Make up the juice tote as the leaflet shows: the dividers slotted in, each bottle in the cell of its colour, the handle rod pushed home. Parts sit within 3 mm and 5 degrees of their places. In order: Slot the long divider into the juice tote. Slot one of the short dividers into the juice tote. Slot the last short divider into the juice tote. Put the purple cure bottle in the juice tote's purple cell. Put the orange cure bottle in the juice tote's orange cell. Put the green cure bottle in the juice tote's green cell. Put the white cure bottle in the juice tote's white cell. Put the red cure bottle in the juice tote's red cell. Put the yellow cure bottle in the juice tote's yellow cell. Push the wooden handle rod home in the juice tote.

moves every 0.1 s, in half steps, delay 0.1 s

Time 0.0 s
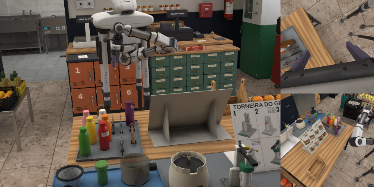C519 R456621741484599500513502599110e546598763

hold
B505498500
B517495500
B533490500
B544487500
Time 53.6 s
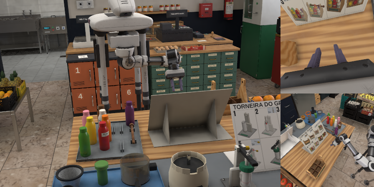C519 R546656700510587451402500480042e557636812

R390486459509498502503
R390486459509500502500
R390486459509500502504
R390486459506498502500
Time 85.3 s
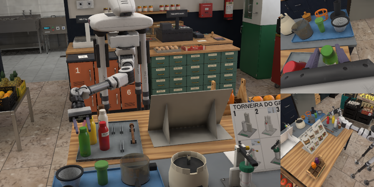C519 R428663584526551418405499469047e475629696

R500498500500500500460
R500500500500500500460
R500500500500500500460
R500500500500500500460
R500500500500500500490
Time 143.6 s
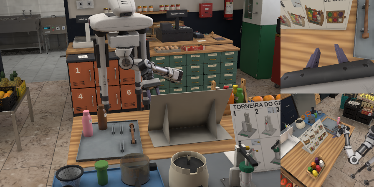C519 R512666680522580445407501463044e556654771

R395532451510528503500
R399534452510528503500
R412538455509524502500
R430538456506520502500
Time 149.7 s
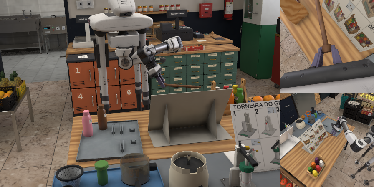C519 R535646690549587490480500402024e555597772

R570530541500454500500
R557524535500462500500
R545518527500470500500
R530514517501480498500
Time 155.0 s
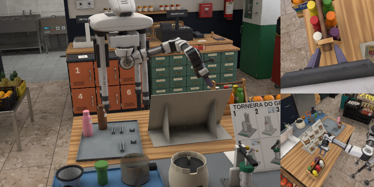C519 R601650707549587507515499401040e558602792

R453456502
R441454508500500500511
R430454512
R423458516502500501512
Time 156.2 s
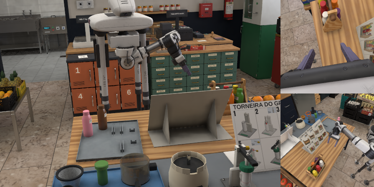C519 R568632714550586507514500401078e554592798

hold
R500500500
hold
hold
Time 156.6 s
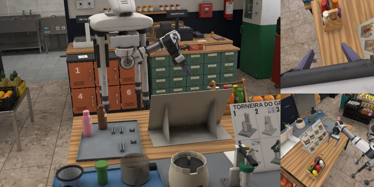C519 R568632714549587508515500401083e554592798

hold
hold
hold
R500500500500500500503
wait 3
R500500500500500500494
hold
hold
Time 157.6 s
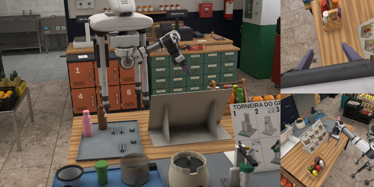C519 R568632714549587508515500401086e554592798

R500500500500500500504
hold
hold
hold
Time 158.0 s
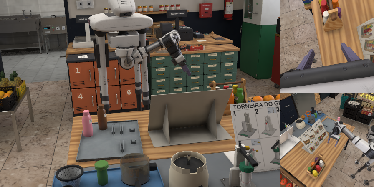C519 R568632714549587508515500401080e554592798

done
